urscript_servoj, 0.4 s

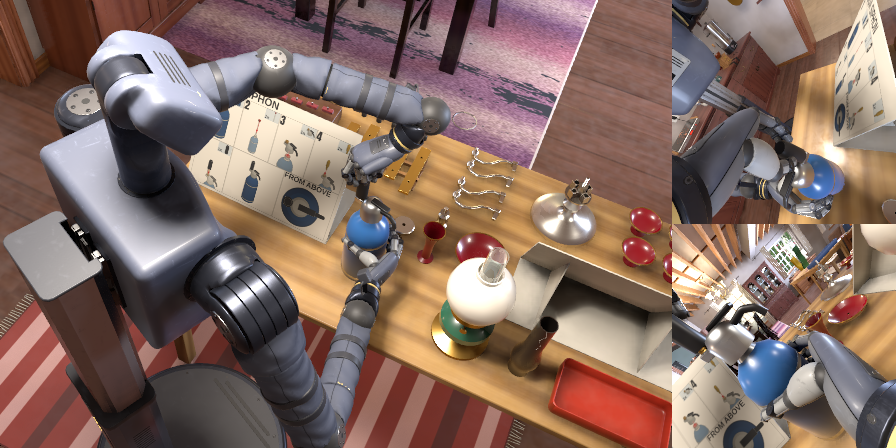R joints 3 26 -38 88 -143 -9 -108, 520 -55 143, 36 92 -13, 93 -36 1, 94, tips 16 -11 123, 22 98 125, 5 98 125, -13 97 122, -27 93 107. L joints 92 -11 -108 43 117 -115 -160, 516 -12 312, 0 0 -100, 84 -55 0, 23, tips 15 -27 124, 24 -63 125, 7 -66 125, -10 -43 56, -22 -42 51. Torso joints 825. Base. Camera -195 -606 1392, 43 40 -81, 75 -65 8
servoj([0.0576, 0.4480, -0.6649, 1.5311, -2.4951, -0.1657, -1.8916]) # right
rq_move(5) # right
set_thumb([0.016, -0.011, 0.123]) # right
set_index([0.022, 0.098, 0.125]) # right
set_middle([0.005, 0.098, 0.125]) # right
set_ring([-0.013, 0.097, 0.122]) # right
set_little([-0.027, 0.093, 0.107]) # right
servoj([1.6095, -0.1845, -1.8776, 0.7479, 2.0372, -2.0012, -2.7903]) # left
rq_move(194) # left
set_thumb([0.015, -0.027, 0.124]) # left
set_index([0.024, -0.063, 0.125]) # left
set_middle([0.007, -0.066, 0.125]) # left
set_ring([-0.010, -0.043, 0.056]) # left
set_little([-0.022, -0.042, 0.051]) # left
set_torso([0.825])
set_base([0.000, 0.000, 0.0000])

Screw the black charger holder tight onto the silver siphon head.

servoj([0.0569, 0.4448, -0.6680, 1.5209, -2.4961, -0.1646, -1.8934]) # right
rq_move(44) # right
set_thumb([0.011, 0.017, 0.127]) # right
set_index([0.020, 0.079, 0.127]) # right
set_middle([0.004, 0.087, 0.125]) # right
set_ring([-0.013, 0.092, 0.123]) # right
set_little([-0.026, 0.093, 0.108]) # right
servoj([1.5426, -0.0240, -1.6961, 0.8131, 2.1550, -1.8493, -2.1765]) # left
rq_move(170) # left
set_thumb([0.015, -0.023, 0.124]) # left
set_index([0.024, -0.071, 0.125]) # left
set_middle([0.007, -0.070, 0.125]) # left
set_ring([-0.010, -0.041, 0.061]) # left
set_little([-0.021, -0.040, 0.056]) # left
set_base([0.000, 0.000, -0.0004])
